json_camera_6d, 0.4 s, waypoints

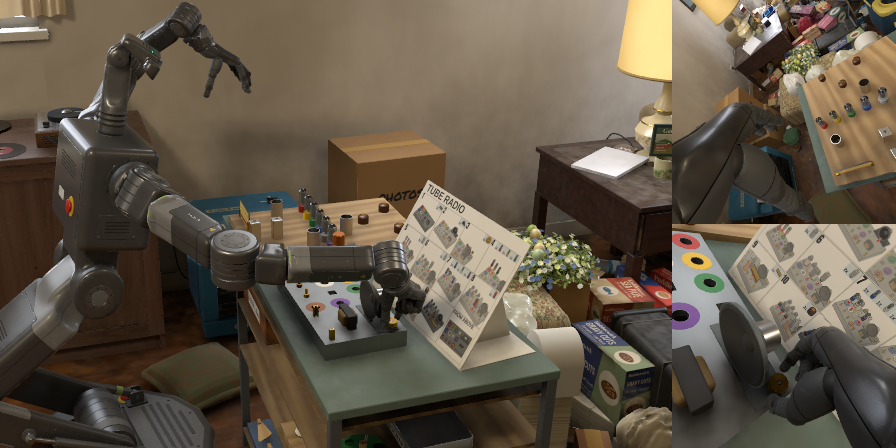R 123 207 1919, -16 87 48, 58 -31 75, 19, tips 15 23 124, 15 70 125, 6 44 72, -10 41 64, -22 39 59. L -294 -360 2378, -1 92 39, -88 18 -44, 96, tips 15 12 123, 21 -106 124, 4 -106 125, -13 -107 122, -28 -104 102. Base. Camera 1006, 1 -92 -39
{"right": {"position": [0.123, 0.207, 1.919], "rotation": [-0.802, -0.393, 0.451, 0.577, -0.311, 0.755], "gripper": 0.019, "thumb": [0.015, 0.023, 0.124], "index": [0.015, 0.070, 0.125], "middle": [0.006, 0.044, 0.072], "ring": [-0.010, 0.041, 0.064], "little": [-0.022, 0.039, 0.059]}, "left": {"position": [-0.294, -0.360, 2.378], "rotation": [0.473, 0.348, -0.809, -0.881, 0.177, -0.439], "gripper": 0.096, "thumb": [0.015, 0.012, 0.123], "index": [0.021, -0.106, 0.124], "middle": [0.004, -0.106, 0.125], "ring": [-0.013, -0.107, 0.122], "little": [-0.028, -0.104, 0.102]}, "base": [0.000, 0.000, 0.000]}

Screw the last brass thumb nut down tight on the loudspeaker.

{"right": {"position": [0.126, 0.187, 1.909], "rotation": [-0.876, -0.324, 0.357, 0.461, -0.345, 0.818], "gripper": 0.022, "thumb": [0.015, 0.022, 0.124], "index": [0.015, 0.072, 0.125], "middle": [0.006, 0.043, 0.074], "ring": [-0.010, 0.040, 0.066], "little": [-0.021, 0.039, 0.059]}, "left": {"position": [-0.294, -0.360, 2.379], "rotation": [0.473, 0.348, -0.810, -0.881, 0.177, -0.439], "gripper": 0.096, "thumb": [0.015, 0.012, 0.123], "index": [0.021, -0.106, 0.124], "middle": [0.004, -0.106, 0.125], "ring": [-0.013, -0.107, 0.122], "little": [-0.028, -0.104, 0.102]}, "base": [0.000, 0.000, 0.000]}
